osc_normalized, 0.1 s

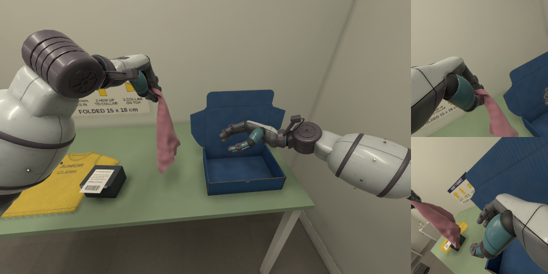R 738 -136 1000, -21 93 -31, 98 22 -1, 56, tips 22 20 153, 30 96 155, 6 96 154. L 756 99 1181, 44 -28 -85, -86 14 -49, 0, tips 19 -48 153, 31 -60 154, 6 -59 153. Base. Head -5 35. Camera 232 -8 1382, 82 -7 -57, -9 -100 0

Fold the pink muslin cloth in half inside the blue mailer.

[0.000, 0.000, 0.000, 0.000, 0.000, 0.000, 0.06, 0.000, 0.000, 0.000, 0.000, 0.000, 0.000, 0.000, 0.000, 0.000, 0.000, 0.000, 0.000, 0.000, 0.000, 0.000, 1.00, 0.000, 0.000, 0.000, 0.000, 0.000, 0.000, 0.000, 0.000, 0.000, 0.000, 0.000, 0.000, 0.000, 0.000]
